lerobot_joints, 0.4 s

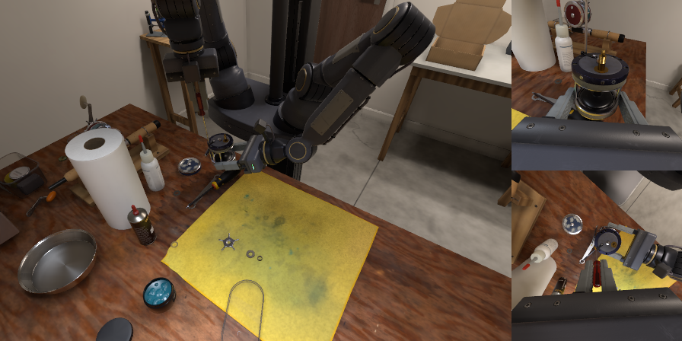R joints -50 39 -17 68 -2 85 -5, 442 66 242, -2 7 -100, -66 75 6, 11. L joints 42 34 27 125 65 41 28, 412 99 72, 30 -89 -34, -95 -32 0, 69. Torso joints 529. Base. Camera 863 514 594, -60 -41 -69, -56 83 0
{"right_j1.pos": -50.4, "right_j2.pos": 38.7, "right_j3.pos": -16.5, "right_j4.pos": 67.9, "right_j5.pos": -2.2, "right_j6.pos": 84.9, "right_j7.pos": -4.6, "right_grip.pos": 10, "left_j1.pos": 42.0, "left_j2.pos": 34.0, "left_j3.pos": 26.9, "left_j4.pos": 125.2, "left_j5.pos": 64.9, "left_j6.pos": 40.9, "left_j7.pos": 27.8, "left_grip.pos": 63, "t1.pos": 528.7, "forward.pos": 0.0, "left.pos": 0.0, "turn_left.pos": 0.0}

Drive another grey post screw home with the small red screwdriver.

{"right_j1.pos": -58.0, "right_j2.pos": 41.2, "right_j3.pos": -30.3, "right_j4.pos": 67.6, "right_j5.pos": 6.4, "right_j6.pos": 85.3, "right_j7.pos": 46.6, "right_grip.pos": 0, "left_j1.pos": 42.2, "left_j2.pos": 33.9, "left_j3.pos": 27.0, "left_j4.pos": 125.3, "left_j5.pos": 65.2, "left_j6.pos": 41.3, "left_j7.pos": 27.5, "left_grip.pos": 54, "t1.pos": 528.3, "forward.pos": 0.0, "left.pos": 0.0, "turn_left.pos": 0.0}
